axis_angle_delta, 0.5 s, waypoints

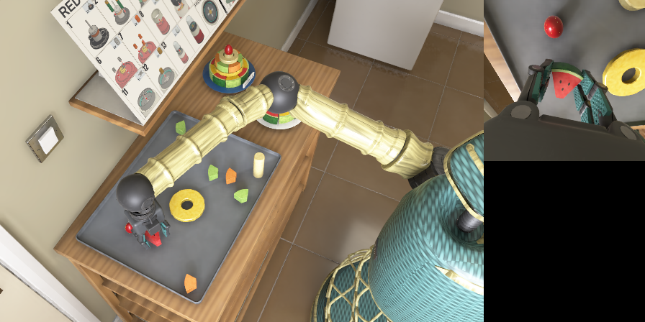R 816 137 910, -1 -1 -100, -64 -77 1, 49. Camera 481 570 2036, 11 -53 -84, -97 -22 1

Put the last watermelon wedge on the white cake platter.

position: -2.1 2.1 1.1; rotation: -0.58 -0.81 0.11 0.1; gripper: 4.7
